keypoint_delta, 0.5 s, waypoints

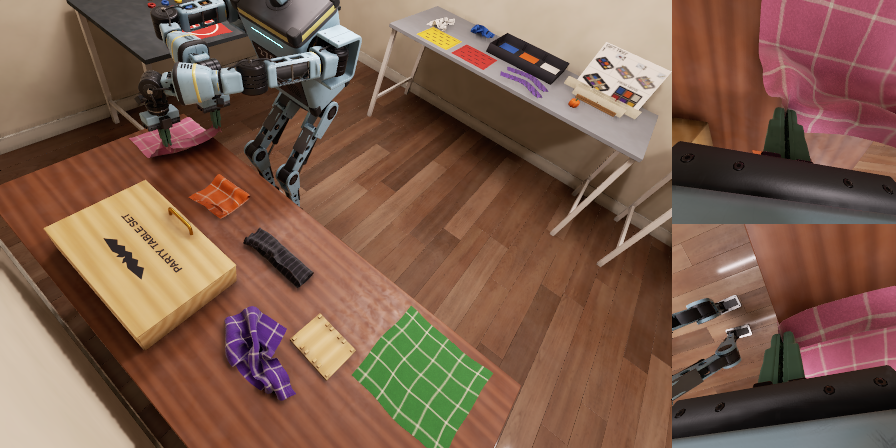R -294 907 1169, 8 99 -8, -71 0 -70, 2. L -435 905 1025, 7 99 -9, 71 1 71, 2. Base. Camera 1005, 15 76 63, 98 -19 0

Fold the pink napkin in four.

R513500494498501497504501503 L514500494497501496503501503 B504485500
